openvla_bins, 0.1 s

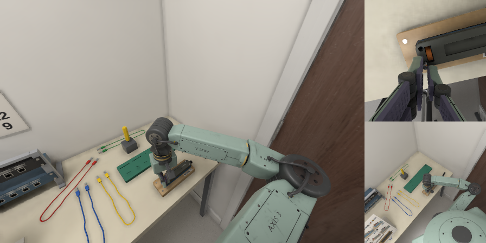R -68 235 538, -1 83 56, 90 -24 37, 5. Base. Camera 566, 0 -82 -57

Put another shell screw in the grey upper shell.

128 130 129 128 128 128 0 128 128 128
